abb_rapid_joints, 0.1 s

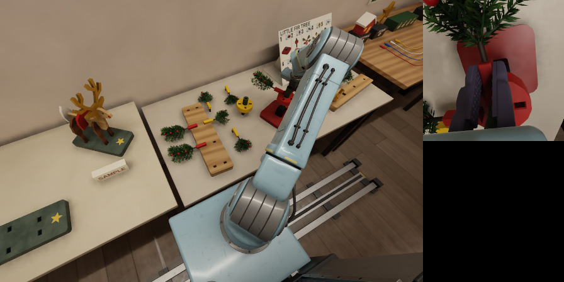R joints 59 58 15 75 -47 42 -143, 469 -545 163, 7 -31 -95, -95 -30 3, 13. Torso joints 533. Base. Camera 2 153 807, 49 -25 -83, -46 -89 0
MoveAbsJ [58.8,57.7,14.9,75.5,-47.2,41.5,-143.5], vmax, fine, tool0;
g_MoveTo 12.9;
Set_torso [532.7];
Set_base [0.0,0.0,0.0];

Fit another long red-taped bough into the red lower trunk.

MoveAbsJ [58.6,57.8,14.6,75.6,-47.3,41.2,-143.0], vmax, fine, tool0;
g_MoveTo 0.0;
